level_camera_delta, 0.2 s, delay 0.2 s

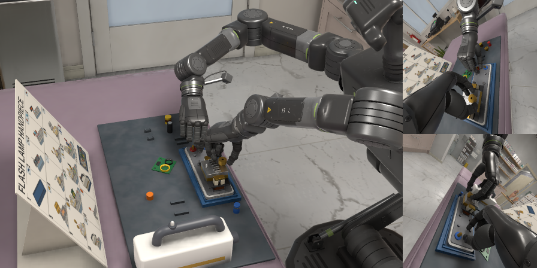R 24 896 1145, 2 96 -27, 11 -27 -96, 2, tips 15 35 124, 16 60 125, 7 43 74, -10 40 66, -21 39 59. L 82 848 1039, -1 100 0, 81 1 -58, 24, tips 16 -27 124, 24 -66 125, 6 -67 125, -10 -41 61, -21 -40 56. Camera 950, 2 60 80, 100 -3 0

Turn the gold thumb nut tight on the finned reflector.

R501511500500500500516t499484503i500500500m500500500r500501499l500500500 L500501500500501500491t499495500i500504500m500505500r500501504l501501504
